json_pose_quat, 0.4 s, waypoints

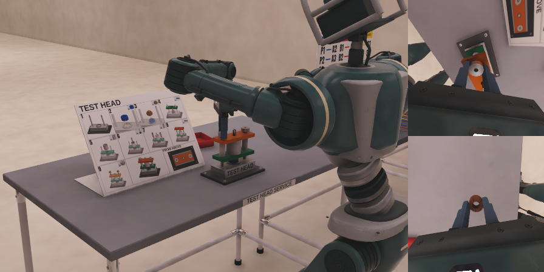R 416 -311 93, 0 -1 -100, -100 0 0, 28. L 455 60 157, 0 0 -100, 83 -56 0, 29. Base. Camera -645 1149 628, 71 -64 -30, -67 -74 0
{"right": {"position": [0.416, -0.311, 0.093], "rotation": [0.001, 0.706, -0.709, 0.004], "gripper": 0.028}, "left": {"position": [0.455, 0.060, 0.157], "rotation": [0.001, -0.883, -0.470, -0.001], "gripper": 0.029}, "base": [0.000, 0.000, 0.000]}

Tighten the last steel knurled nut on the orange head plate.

{"right": {"rotation": [0.001, 0.705, -0.709, 0.003], "gripper": 0.000}, "left": {"position": [0.456, 0.061, 0.157], "rotation": [0.001, -1.000, -0.011, -0.001], "gripper": 0.000}}
